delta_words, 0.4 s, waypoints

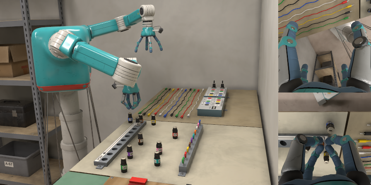R -57 412 1423, -1 100 -1, 90 2 43, 12, tips 0 -14 119, 12 0 118, 0 11 118, -11 0 118. L 47 157 1712, 0 100 0, 13 0 -99, 126, tips 0 73 123, 73 0 123, 0 -73 123, -73 0 123. Base. Camera 498, -1 23 97, 100 5 0

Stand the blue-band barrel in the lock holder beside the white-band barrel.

R left 8 down 6 away 20 tipaway 0 open 19t500492504i511500505m500511505r489500505 L right 0 tipaway 0 B500500499
